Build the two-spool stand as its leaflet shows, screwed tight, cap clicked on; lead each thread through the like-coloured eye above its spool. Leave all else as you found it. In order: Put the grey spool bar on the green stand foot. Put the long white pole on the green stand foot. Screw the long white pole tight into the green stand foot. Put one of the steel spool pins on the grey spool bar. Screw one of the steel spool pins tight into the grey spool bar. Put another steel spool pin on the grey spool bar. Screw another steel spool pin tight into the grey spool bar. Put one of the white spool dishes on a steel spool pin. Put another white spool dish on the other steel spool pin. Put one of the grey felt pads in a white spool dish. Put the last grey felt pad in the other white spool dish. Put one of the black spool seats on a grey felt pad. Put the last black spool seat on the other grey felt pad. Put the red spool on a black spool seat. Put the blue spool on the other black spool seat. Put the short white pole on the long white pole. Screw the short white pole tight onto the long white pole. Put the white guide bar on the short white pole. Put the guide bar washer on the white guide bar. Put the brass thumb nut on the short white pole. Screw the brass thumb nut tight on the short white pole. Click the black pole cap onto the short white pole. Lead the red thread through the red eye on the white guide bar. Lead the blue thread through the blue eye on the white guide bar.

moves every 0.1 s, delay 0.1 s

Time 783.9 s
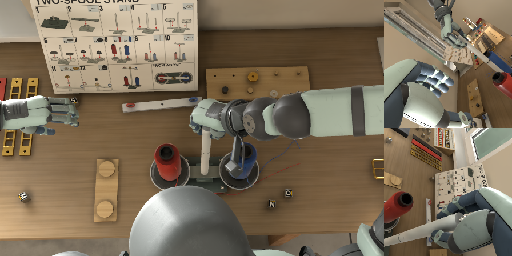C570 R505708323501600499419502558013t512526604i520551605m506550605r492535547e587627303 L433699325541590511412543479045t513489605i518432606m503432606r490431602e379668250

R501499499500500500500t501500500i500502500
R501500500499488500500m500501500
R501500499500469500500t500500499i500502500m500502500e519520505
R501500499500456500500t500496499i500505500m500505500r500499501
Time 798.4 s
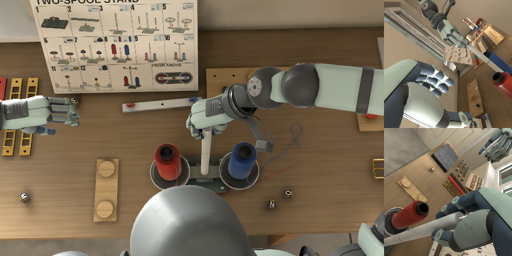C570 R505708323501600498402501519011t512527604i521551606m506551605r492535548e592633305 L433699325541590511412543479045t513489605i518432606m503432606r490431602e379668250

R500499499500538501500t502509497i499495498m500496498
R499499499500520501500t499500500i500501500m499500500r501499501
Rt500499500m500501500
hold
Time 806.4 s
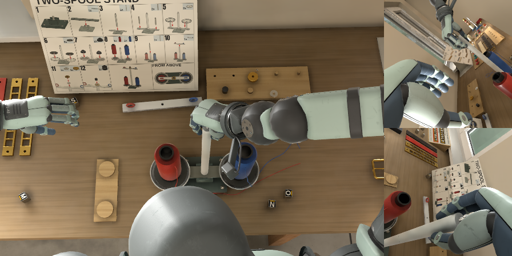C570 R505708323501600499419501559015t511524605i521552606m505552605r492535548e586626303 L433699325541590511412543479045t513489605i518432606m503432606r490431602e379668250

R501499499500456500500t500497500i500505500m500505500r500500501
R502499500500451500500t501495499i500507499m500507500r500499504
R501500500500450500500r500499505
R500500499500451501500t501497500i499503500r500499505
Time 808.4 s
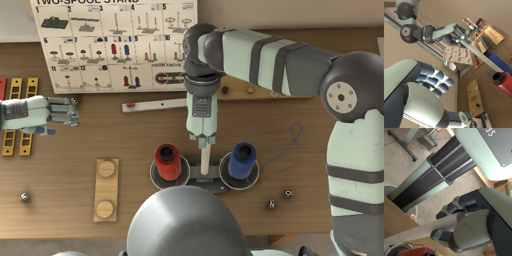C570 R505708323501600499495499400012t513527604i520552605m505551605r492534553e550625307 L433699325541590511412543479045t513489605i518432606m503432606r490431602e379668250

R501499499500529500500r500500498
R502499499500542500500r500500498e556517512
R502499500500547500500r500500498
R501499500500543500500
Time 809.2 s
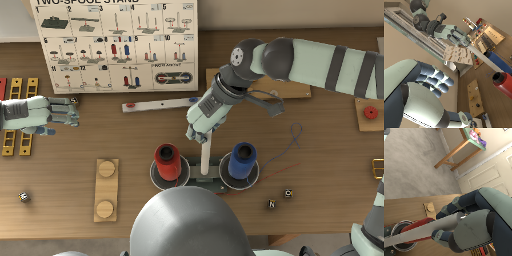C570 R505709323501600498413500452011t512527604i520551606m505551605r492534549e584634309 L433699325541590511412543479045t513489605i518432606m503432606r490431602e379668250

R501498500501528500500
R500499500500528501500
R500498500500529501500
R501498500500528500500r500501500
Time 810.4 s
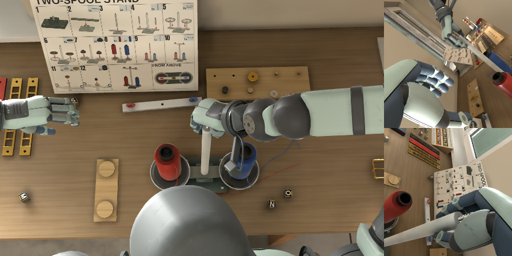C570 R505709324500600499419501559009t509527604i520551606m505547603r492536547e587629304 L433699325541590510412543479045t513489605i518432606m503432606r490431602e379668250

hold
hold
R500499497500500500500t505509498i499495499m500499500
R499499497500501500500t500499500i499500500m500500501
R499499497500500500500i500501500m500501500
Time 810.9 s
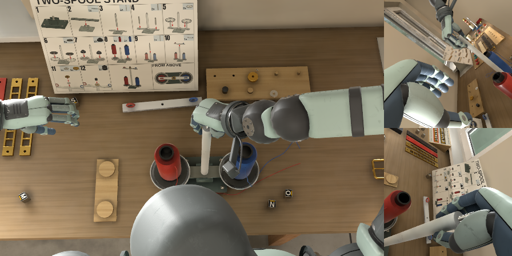C570 R505709324500600499420501560010t509527604i521551606m505547603r492536547e587628304 L433699325541590511412543479045t513489605i518432606m503432606r490431602e379668250

R500499497500495500500t500499500
R501500497499477499500t501500500i500501500m500502500
R501500498499458499500t501500500i500502500m500502500
R502500499500448500500t502497500i500505500m500505500
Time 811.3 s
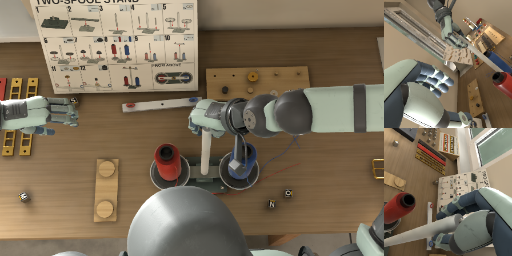C570 R504708323501600499409502542014t508524604i520552606m505550604r492536547e589630304 L433699324541590511412543479045t513489605i518432606m503432606r490431602e379668250

R502500500500445501500t505502500i500499500m500503501r500498508e498515511
R501500499500444501500i500494500m500503501
R500500499500446501500t503502500i500494500m500502501
R501500498500465500500t501504499i499498499m500499500
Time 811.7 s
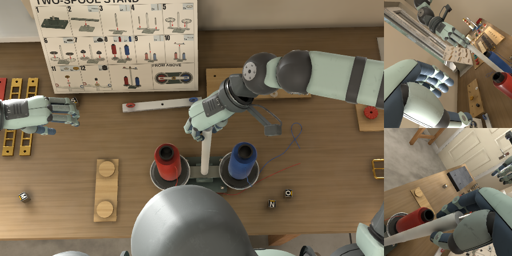C570 R505708323500600499407500464016t512525605i521553606m505553605r492534554e589635308 L433699325541590511412543479045t513489605i518432606m503432606r490431602e379668250

R502499498500487500500t501510498i498496498m500496499r500500499
Rt501517495i498493497m500493498r500500497
R503499499500499500500t501512497i499494498m500496499
Rt501508497m500499499r500500498
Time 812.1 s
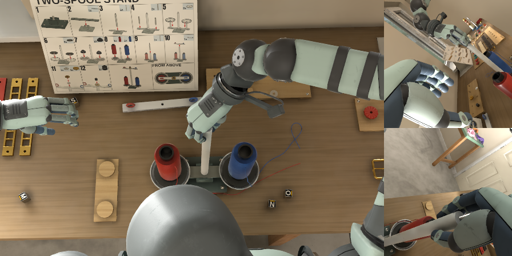C570 R505708323500600499416500445012t512527604i520553606m505551604r492534553e583634310 L433699325541590511412543479045t513489605i518432606m503432606r490431602e379668250

Rt501509497i499492497m500497498r500500498
Rr500500498
Rt501511497m500497499r500500498
Rr500500498
R501499498501505501500r500501498
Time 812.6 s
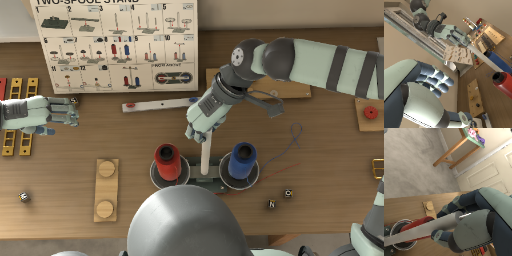C570 R505709323501600499417500445012t512527604i520553605m505551604r492534550e582634310 L433699325541590511412543479045t513489605i518432606m503432606r490431602e379668250

R501499497501512501500
R502499497500518500500
R502499497500522500500i499493498r500501499e516506496
R501499498500525500500t503512496i499492498m500496499
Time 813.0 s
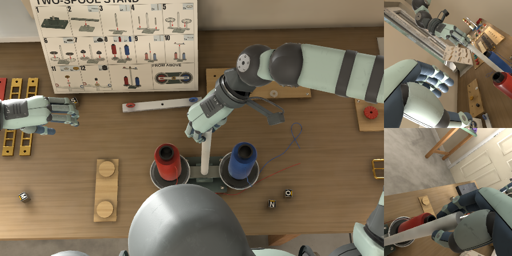C570 R505709323501600499408500462012t510527604i520552605m505551604r492535548e588635308 L433699325541590511412543479045t513489605i518432606m503432606r490431602e379668250

R501499498500525500500t505514496m500495498r500501499
R501499498500525500500t507516495i498492498m499494498r500501499
R501499498500525501500i498492497m499494497
R501499498500525501500t509515495
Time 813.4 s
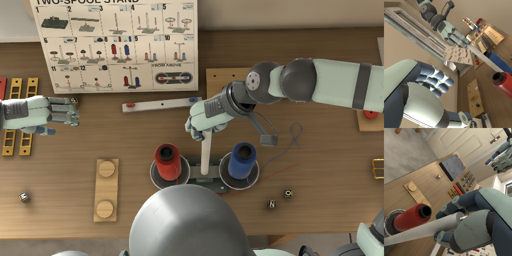C570 R505709323501600499400501493010t508528604i521551605m505551604r492536547e592636306 L433699325541590511412543479045t513489605i518432606m503432606r490431602e379668250

R501499498500526500500t510515495
R501499498500526500500
R500499497500525500500e493493500
R500499497500518500500t511514495i497490497m500497499
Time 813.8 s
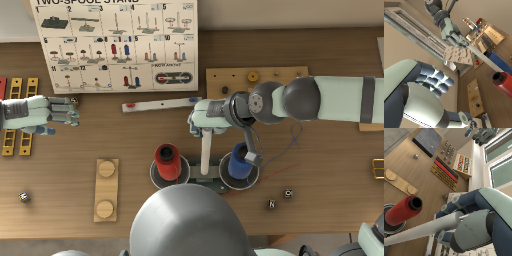C570 R505709323500600499405500530008t507530603i521552605m504548603r492536547e592633304 L433699325541590511412543479045t513489605i518432606m503432606r490431602e379668250

R500499496500512500500
R500498496500509500500t513514495m500499500
R500499496500508500500
R499499496500508500500
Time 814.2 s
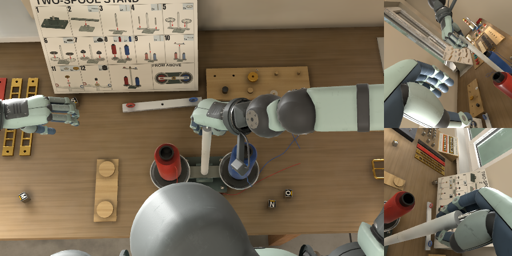C570 R505709324500600500413500550006t507531603i520552605m504547602r492536547e590631304 L433699325541590510412543479045t513489605i518432606m503432606r490431602e379668250

R499499495500508500500
hold
Rt514513495i498489496m500499499
R501499498500500500500
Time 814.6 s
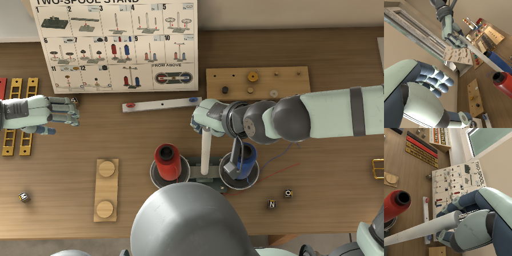C570 R505709324500600500419500559006t507531603i520551605m504547603r492536547e587628304 L433699325541590510412543479045t513489605i518432606m503432606r490431602e379668250

hold
hold
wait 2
R501499498500500500500
hold
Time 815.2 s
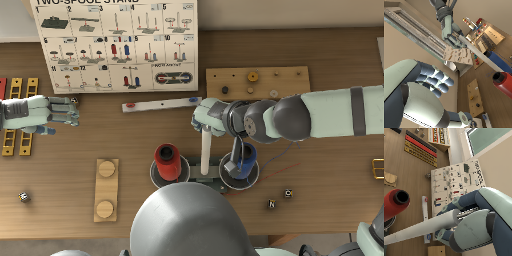C570 R506709324500600500420500559005t509531603i520551605m504546602r492536547e587629304 L433699325541590510412543479045t513489605i518432606m503432606r490431602e379668250

hold
Rt510512496
hold
Rt505506498i499494498
Rt500501500i500499500
Rt500499500i500501500m500501500
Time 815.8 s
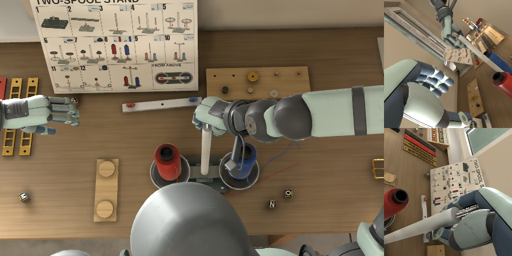C570 R506709325500600501420500560005t511531603i520552605m504546602r492536547e588629304 L433699325541590510412543479045t513489605i518432606m503432606r490431602e379668250

hold
Rt502499499i500501499m500502500
Rm500502500
Rt503497500i500504500m500505501
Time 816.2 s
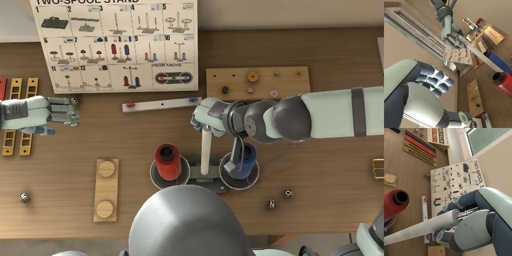C570 R506708324500600500420500560010t510528603i520554605m504548602r492536547e588629304 L433699325541590511412543479045t513489605i518432606m503432606r490431602e379668250

Rt503490501i500509500m500511502r500499504
Rt504485501i500511500m500514503
Rt503486501i500507500m501511502r500499504
Rt500494500r500499504
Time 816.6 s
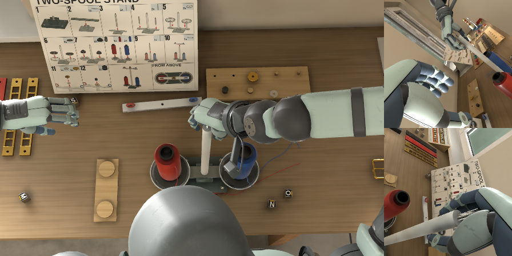C570 R505708324500600500420500559035t513515604i520564605m505561604r492535551e588629304 L433699325541590511412543479045t513489605i518432606m503432606r490431602e379668250

Rr500499504
Rt499502500
Rr500499502
hold
hold
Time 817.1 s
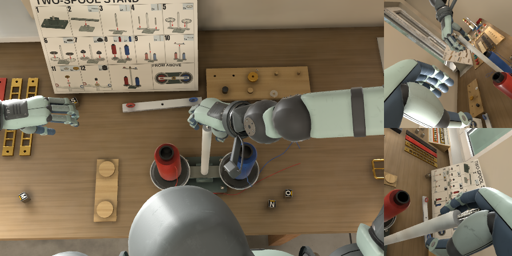C570 R505709324500600500420500559036t513515604i520564605m505563605r492534555e588629304 L433699325541590511412543479045t513489605i518432606m503432606r490431602e379668250

Lt500501500i500499500
Rm500501500 Lt500505500i499494500m500506498r500504499
Lt500512500i497487500m500520485r500517492
Lt500517499i496483499m501528470r501533474
Lt500517498i496485498m502524461r502530461
Lr502517463
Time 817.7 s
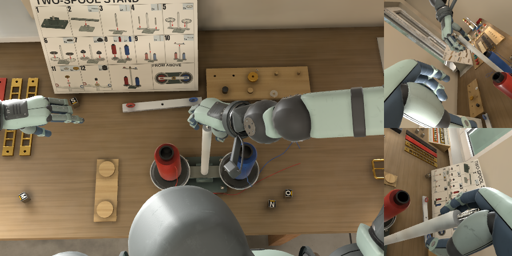C570 R506709324500600500420500559036t513515604i520564605m505564605r492534555e588629304 L433699325541590511412543479054t513503605i514416605m504456584r490457586e379668250

hold
Lr500499492
Lr500500497
R501495498 L503502500500499500500t500492501i500503501m500500499
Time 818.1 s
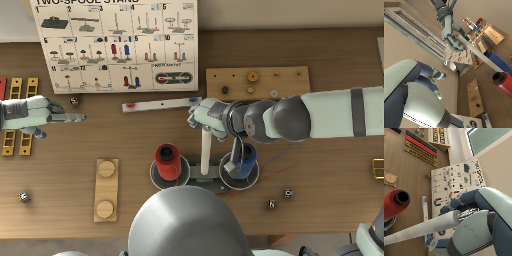C570 R505709324500600500420500559036t513515604i520564605m505564605r492534555e588629304 L433699325541590511412543479061t513511603i513411604m505464563r492466557e379668250

R500486497 L506507504499495501500t500489498i500506501
R499473497 L509515509498491502500t500487493i500509499
R500462497 L513523514496487503500t500488488i500510494
R505458500500499501500 L516529517496484503500t500489489i500510490
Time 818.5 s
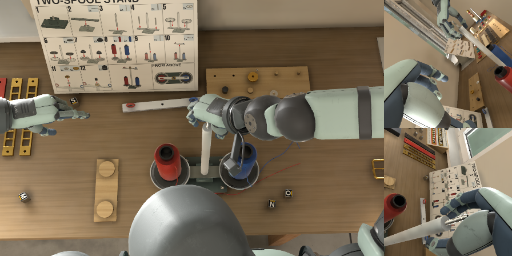C570 R505701324500600500420500559036t513515604i520564605m505564605r492534555e588625301 L435704328539591512414540470044t513498600i513419604m505464562r492467556e379668250

R514462507501497502500 L518531520496483503500t500490492i500510488
R526473514502495504500 L519531521496482504500t500496497i500509492
R540488519502493506500e547528486 L519532521495481504500i500504496
R550504518503492507500 L518532521495481504500t500498500i500503499
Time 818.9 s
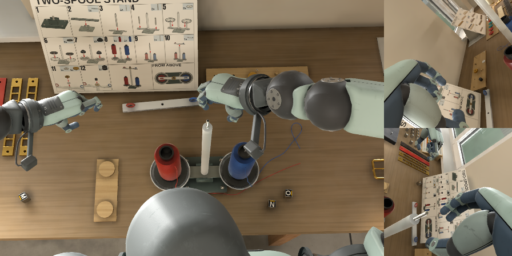C570 R512687328496600502417496555036t513515604i520564605m505564605r492534555e597623293 L442718337531594514423533446027t513488591i513432592m505464562r492467556e379672255

R553516511503492508500 L518532521496482504500t500499500i500501500
R552523503503492508500 L518532520496482504500t500496499i500503499m500500499r500500499
R550526499503492507500 L517532520496482504500t500498500i500502500m500499500r500499500
R549526498503491507500 L516531520496482504500t500499500m500499500
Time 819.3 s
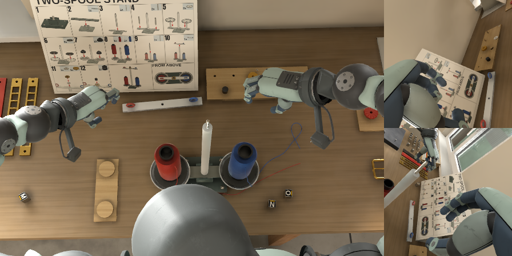C570 R533694332484599505412483544036t513515604i520564605m505564605r492534555e619642283 L449732346522597514438525425024t513486590i513435591m505464562r492467555e382680265

R550527498503491507500 L516532521495482504500t500502500m500500501
R550527496504491507500 L516532522495482504500t500501500i500501500
R550527493504491508500 L517532522496482504500t500498499i500504499m500501499r500500499
R549526491503491508500 L517532521496482504500t501500500i500501500m500500499r500501500
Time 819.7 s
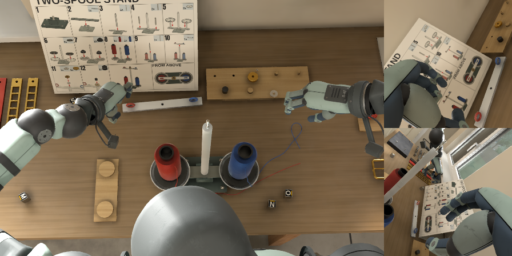C570 R554706331472596507410471532036t513515604i520564605m505564605r492534555e630660268 L455746356513598511459516410024t513486591i513436591m505463563r492466556e389689278

R546525489503491508500 L516532521496482504500t501500500
R539521490503492506500 L516532522496482503500m500500501e534524529
R528516492503494504500 L515533522495482503500i500499500m500500501e538524527
R516509495502496503500 L515532521495482504500e540522526
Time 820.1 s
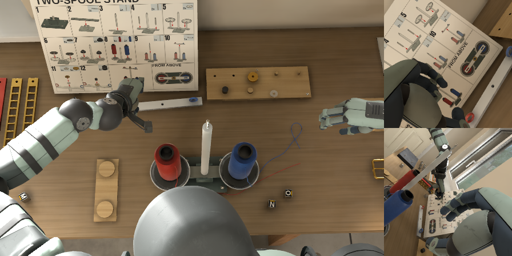C570 R573716327460591507411459519036t513515604i520564605m505564605r492534555e633672257 L463762366506600506487507401023t514485590i513437591m505464562r492467556e404701293

R506503497 L514530520496483504500
L513526517497485503500
L509518512498489502500
L505511506499494502500
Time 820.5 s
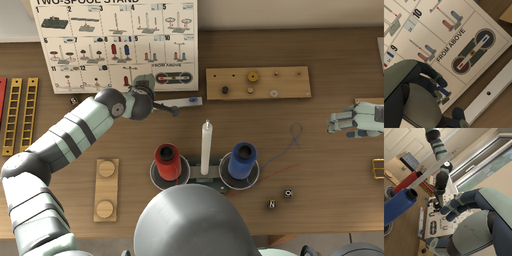C570 R574717326458590507411457517036t513515604i520564605m505564605r492534555e633672256 L468772374501600501507501400023t514486590i513436591m505463563r492467556e417706300

L501504502
L499500500500499500500
hold
hold
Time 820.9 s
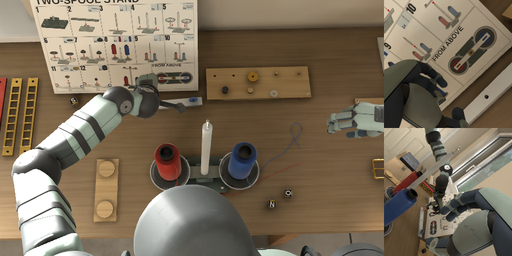C570 R574717326458591507411458517036t513515604i520564605m505564605r492534555e633672256 L469774375499600500511501401023t514486590i513436591m505463563r492467556e421707302

hold
hold
R498500499
R497500499
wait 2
